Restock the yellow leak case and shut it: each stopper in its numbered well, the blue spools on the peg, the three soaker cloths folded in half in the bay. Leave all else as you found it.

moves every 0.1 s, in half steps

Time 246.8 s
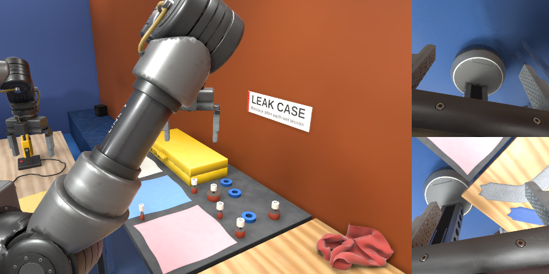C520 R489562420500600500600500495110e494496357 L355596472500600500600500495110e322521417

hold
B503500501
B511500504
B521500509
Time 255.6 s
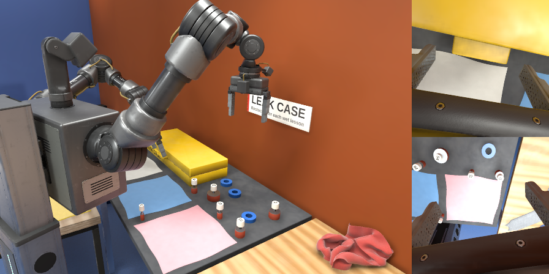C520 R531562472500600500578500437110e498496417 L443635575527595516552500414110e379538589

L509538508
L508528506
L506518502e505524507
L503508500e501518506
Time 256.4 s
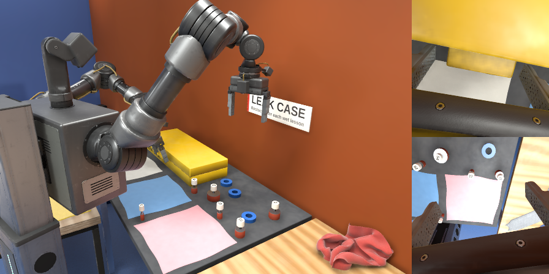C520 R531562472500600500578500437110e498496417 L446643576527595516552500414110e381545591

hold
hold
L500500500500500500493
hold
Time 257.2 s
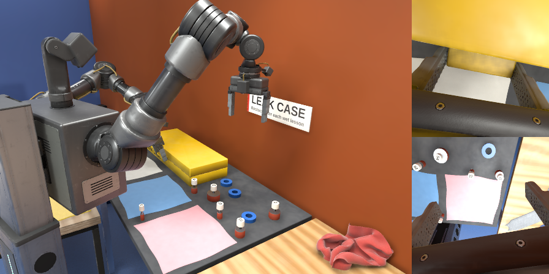C520 R531562472500600500578500437110e498496417 L446643576527595516552500414082e381545591

L500500500500500500493
hold
hold
hold
L499500502500500500493
L499500502500500500504
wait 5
L499494502
L499486502
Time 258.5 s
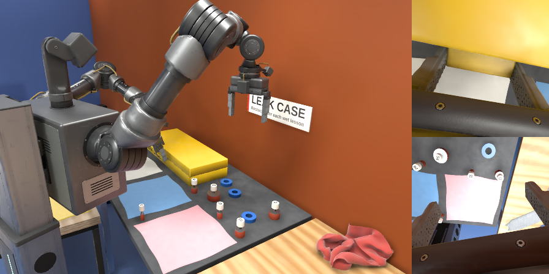C520 R532562472500600500578500437110e498496417 L446643576527595516552500414080e381545591

L500476503
L500468503
L503460503
L506454505
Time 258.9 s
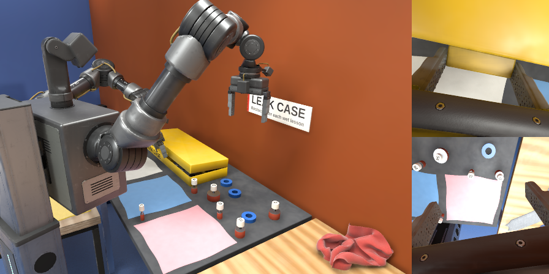C520 R532562472500600500578500437110e498496417 L446637577526595516552500415080e380541590

L508448506
L511442509504500495500e488462490
L517438511506500489500e483458489
L520436514510500485500
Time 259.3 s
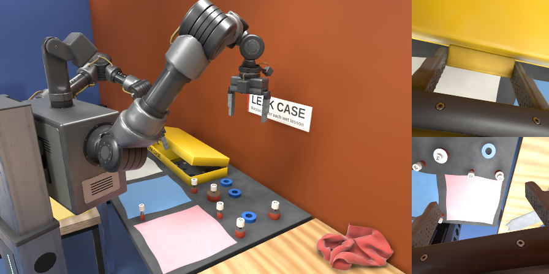C520 R532562472500600500578500437110e498496417 L448627578528595517552500414080e378534588

L524436518511500480500
L526438519511500480500
L529442519511500483500
L529446519510500482500
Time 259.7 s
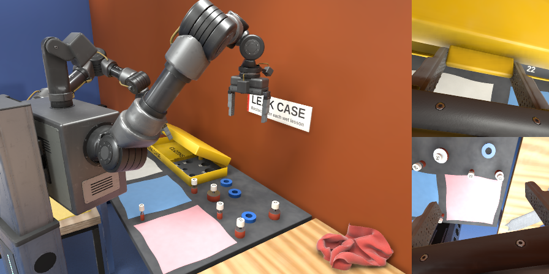C520 R531562472500600500578500437110e498496417 L453615581538590523552500415080e375529587

L527454517510500485500
L523464516507500488500
L512478510
hold
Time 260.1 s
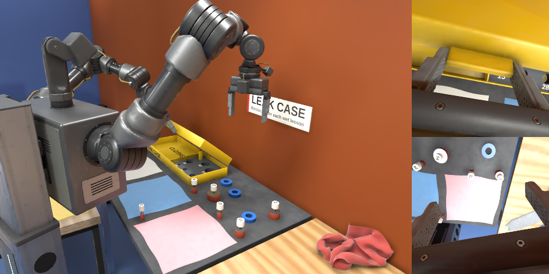C520 R532562472500600500578500437110e498496417 L458608584544585527552500415080e374527586

hold
L499498502503500497500
hold
hold
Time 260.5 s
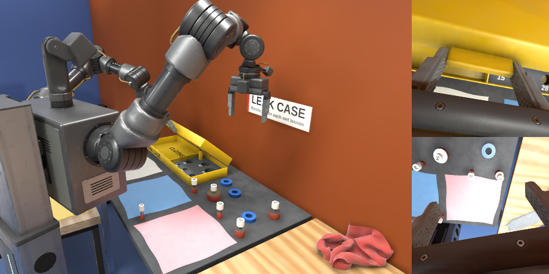C520 R532562472500600500578500437110e498496417 L458608584545585527552500415080e373527586

hold
L508488506502500494500
L517476511505500491500e497490495
L529466519507500488500e498488493
L533462522510500485500e498490496
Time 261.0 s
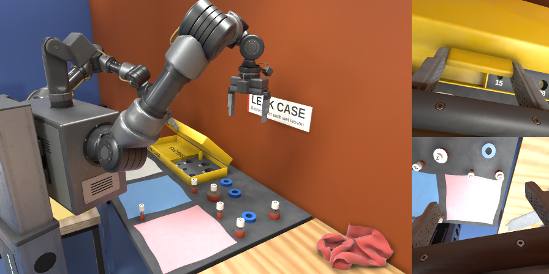C520 R531562472500600500578500437110e498496417 L461604586549582530552500415080e373526585

L541458526511500483500e500494497
L545458530510500482500e501498498
L550460531511500480500
L551464532511500480500
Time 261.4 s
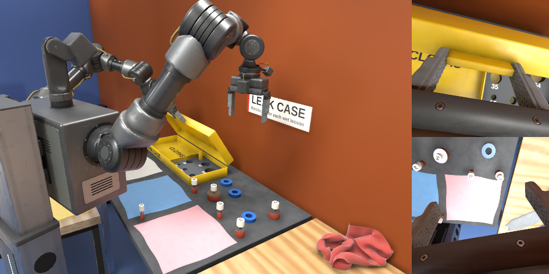C520 R532562472500600500578500437110e498496417 L468598590556576534552500415080e374525585

L551468532511500480500
L554472535511500480500
L556474536512500479500e517514501
L554480535511500480500
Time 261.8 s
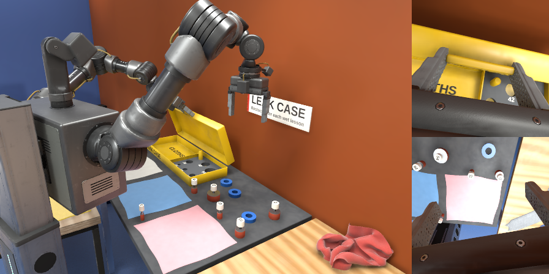C520 R532562472500600500578500437110e498496417 L480591598565565540552500415080e378528585

L553484533512500482500
L550488531511500483500
L547492528508500484500
L542494527509500486500
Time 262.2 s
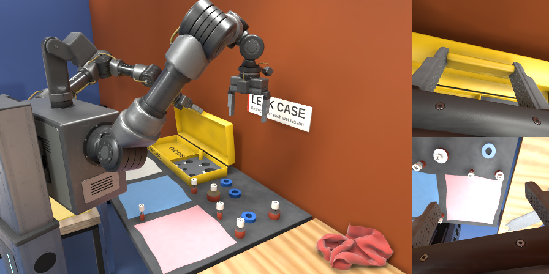C520 R531562472500600500578500437110e499496417 L491589604572555543552500414080e382533585

L538496523509500486500
L533498520507502488500e516518500
L529500519506498489500
L526500516505500491500
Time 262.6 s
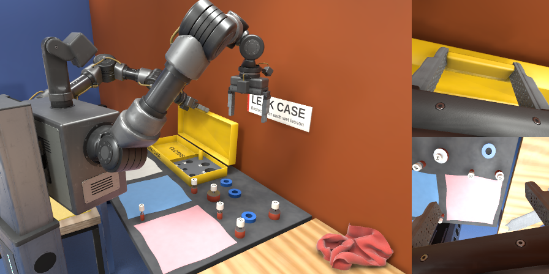C520 R532562472500600500578500437110e498496417 L498589608575547546552500414080e386537585

L520500514505500491500
L517500511
hold
L503498503503500497500
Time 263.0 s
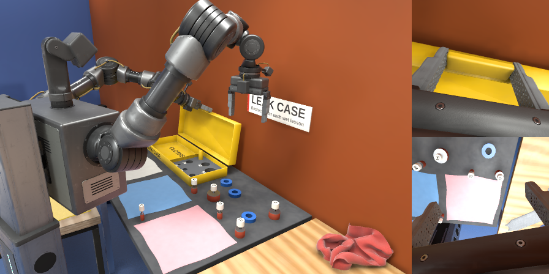C520 R532562472500600500578500437110e498496417 L501589610577544547552500415080e388539585

hold
hold
L500498500501500498530
hold
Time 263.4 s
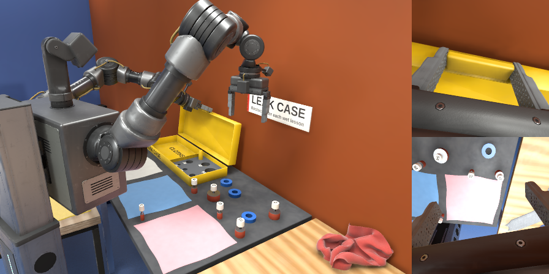C520 R532562472500600500578500437110e498496417 L501589610577543547552500415080e387539585

hold
hold
L498502499
hold
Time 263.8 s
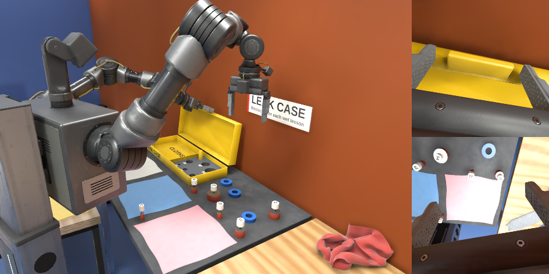C520 R531562472500600500578500437110e498496417 L501589610577542547552500415110e387540585

L497500497
L488492493
L474484484
L455476473499500502500e462466505
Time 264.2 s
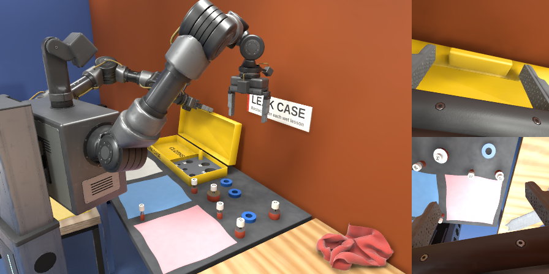C520 R532562472500600500578500437110e498496417 L500588609577542547552500415110e385538586

L438472465496502502500e451458506
L424478460489506507500e433460512
L420494462483512512500e425472518
L426510470476516514500e425486521
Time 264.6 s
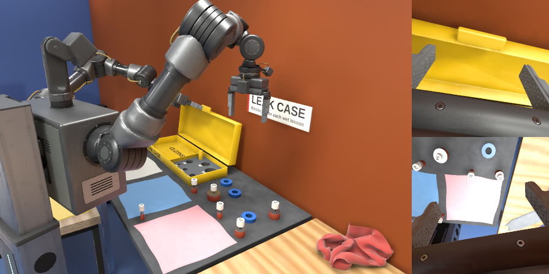C520 R531562471500600500578500437110e498496417 L485584601577548541549497413110e373531588

L437522479473516517500
L443530481472516518500
L446528481472518518500
L444528480470518517500
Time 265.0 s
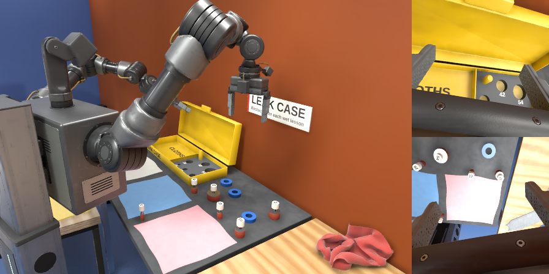C520 R532562472500600500578500437110e498496417 L473589597575562523540486409110e361531592

L441526480470518517500
L440526482472518518500
L440526482472518518500e461508509
L443526481472518518500e465508508
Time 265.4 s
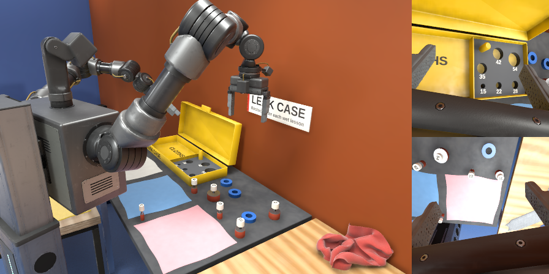C520 R531562472500600500578500437110e498496417 L462594594568573501531472409110e352534595

L441524480470518517500e468510507
L441524480472518518500
L440524482472518518500
L441524480472518518500
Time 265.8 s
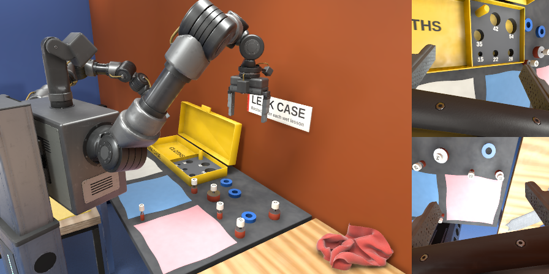C520 R531562472500600500578500437110e498496417 L450598590558579479525458412110e346536597

L442522483470516517500
L444520483473516517500
L447518485476514514500
L457516486480512512500
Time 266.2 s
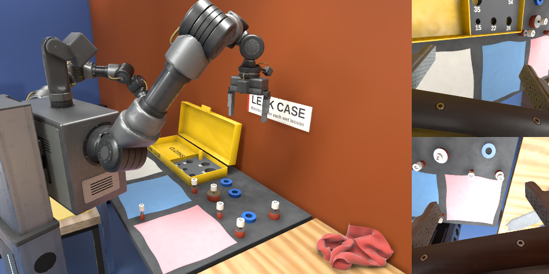C520 R531562472500600500578500437110e498496417 L440602587547579461521447418110e343540598

L463512488483510512500
L474508491488508508500
L482506493492506506500
L490504497495504503500
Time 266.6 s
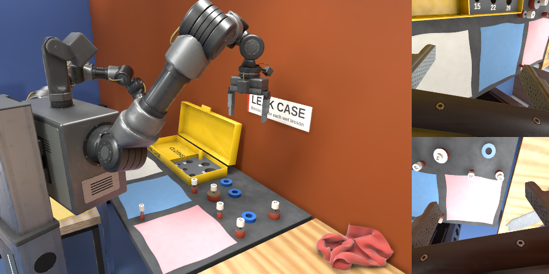C520 R531562472500600500578500437110e498496417 L433604584539577449520439423110e343541598

hold
hold
hold
hold
R500494500 L500494500e500488497
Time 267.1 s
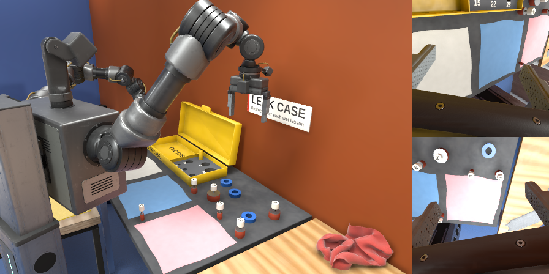C520 R531562472500600500578500437110e498496417 L433604584538576448520438424110e343541599

R500486500e500486500 L500486500e500480497
R500476500e500476500 L501474498e501472498
R498466499e501466498 L498466499e500466500
R498456499e500458500 L498458499e500458500
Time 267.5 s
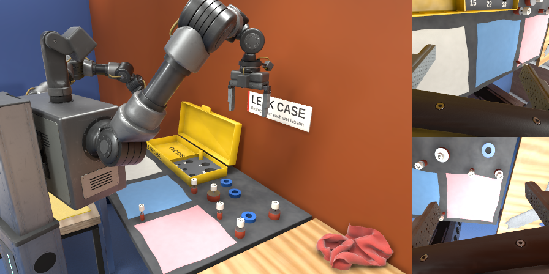C520 R531556472500600500578500437110e498492418 L433599584538576448520438424110e343536598

R500446500e496450502 L500448500e500450500
R500442500e493448505 L500444500e501448498
R500446500e495450503 L500444500e501450498
R500452500e499454502 L500450500e500452500
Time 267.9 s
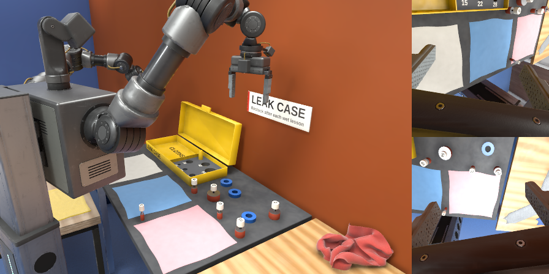C520 R531545472500600500578500437110e497482418 L433588584538576448520438424110e343526598

R500456500e500454500 L500454500e500454500
R500454500e500454500 L500454500e500454500
R498456499e501454498 L500456500e500456500
R498454499e501456498 L498456499e500456500
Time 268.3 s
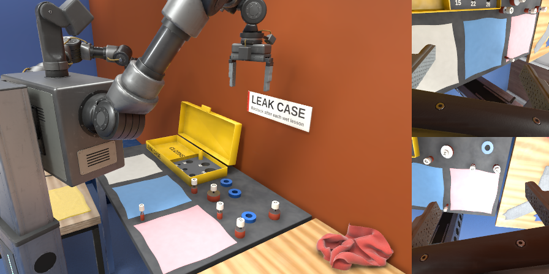C520 R531537472500600500578500437110e497473418 L433579584538576448520438424110e343517598

R500456500e501456498 L500456500e500456500
R500454500e499454502 L500454500e500454500
R500456500e500456500 L500456500e500454500
R500456500e501456498 L500456500e500456500
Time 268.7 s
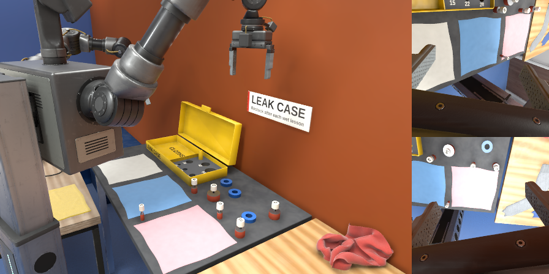C520 R531528472500600500578500437110e497464418 L433570584538576448520438424110e343508598

R500456500e501456498 L498456499e500456500
R500454500e500454500 L500452500e500454500
R500452500e499454502 L500452500e500454500
R500454500e499454502 L500452500e500454500
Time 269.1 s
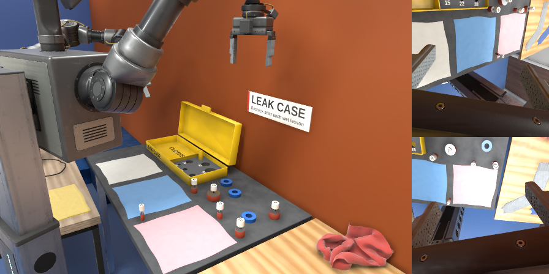C520 R531520472500600500578500437110e497455418 L433562584538576448520438424110e343499598

R500456500e500454500 L500456500e500456500
R498456499e501456498 L500456500e500454500
R498456499e501456498 L500456500e500456500
R500456500e501456498 L500456497e500456500
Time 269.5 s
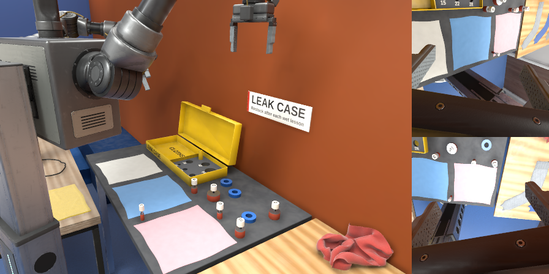C520 R531510472500600500578500437110e497446418 L433552584538576448520438424110e343490598

R501456498e500454500 L500456497e500456500
R500454500e500454500 L500456500e500454500
R500458500e503456497 L499458502e502456501
R500466500e509462495 L500466500e502460501
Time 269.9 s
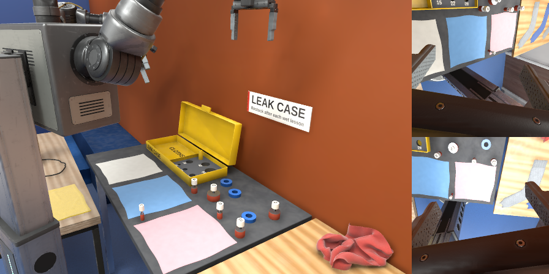C520 R531501472500600500578500437110e498437418 L433544584538576448520438424110e343481598

R500478500e507474495 L500478500e502472501
Re503486497 L500490500e502486501
R500496500 Le500498500
hold
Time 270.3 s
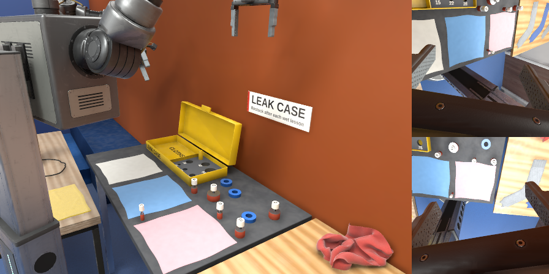C520 R532500472500600500578500437110e499433417 L433542584538576448520438424110e343478598

hold
hold
hold
R501500498
R508502494
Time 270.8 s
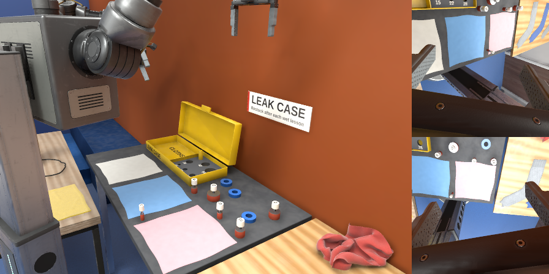C520 R531499472500600500578500437110e498433417 L433542584538576448520438424110e343478598

R518504481503502497500
R534508466505504497500
R549516447509506495500
R564526429509506495500e514526433
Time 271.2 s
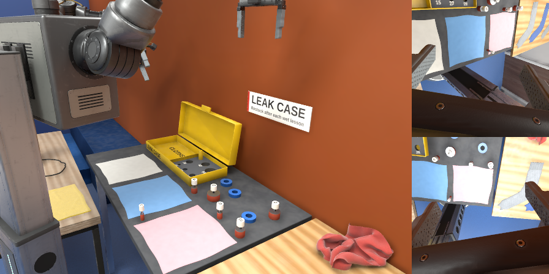C520 R536500468501600502577500436110e500436411 L432542585538576448520438424110e343478598

R575540412511508493500e514534421
R583556400512508492500e517546410
R582576391514508493500e523564400
R578598390514506493500e524578398
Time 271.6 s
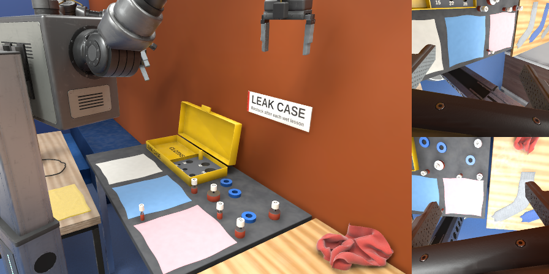C520 R553511447507599512573503432110e504445394 L433542584538576448520438424110e343478598

R569622394512506495500e527594401
R557648402511502496500e529610405
R544666422510500498500e529622418
R529686443510496498500e530634432
